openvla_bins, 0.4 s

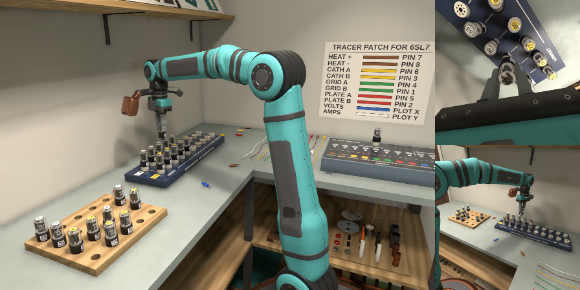R -225 -69 1265, 1 95 32, 62 24 -74, 28. Base. Camera 514, -2 -95 -33

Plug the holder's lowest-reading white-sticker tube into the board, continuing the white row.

151 103 197 129 129 129 0 128 128 128
